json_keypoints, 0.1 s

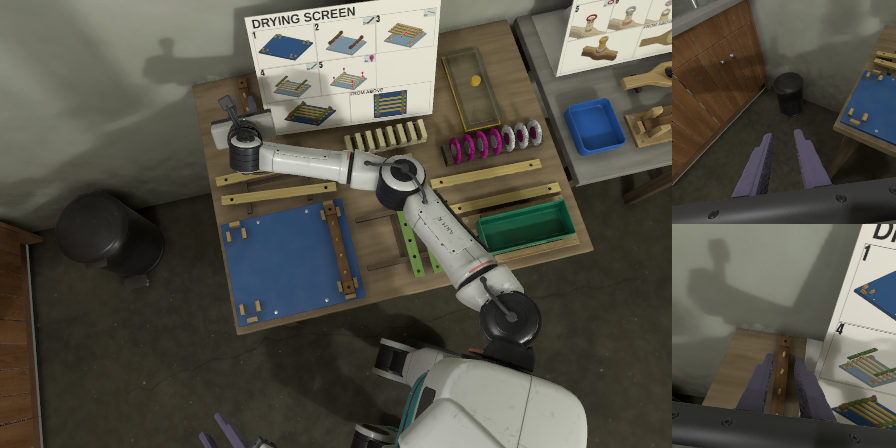R 688 -574 905, 41 -66 -63, -85 -53 1, 31. L 475 95 974, 69 -25 -68, -34 -94 0, 31. Base. Camera 302 -119 1921, 8 -23 -97, -95 -31 -1
{"right": {"points": [638.7, -495.1, 981.6, 709.3, -560.3, 905.4, 665.8, -587.5, 905.6]}, "left": {"points": [392.4, 124.5, 1056.0, 466.3, 70.8, 974.2, 483.5, 118.8, 974.1]}, "base": [0.0, 0.0, 0.000]}

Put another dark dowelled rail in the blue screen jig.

{"right": {"points": [641.7, -498.7, 954.4, 712.2, -563.6, 877.7, 668.5, -590.6, 877.6]}, "left": {"points": [392.4, 124.6, 1056.8, 466.3, 70.7, 975.0, 483.6, 118.7, 974.9]}, "base": [0.3, -0.1, 0.000]}
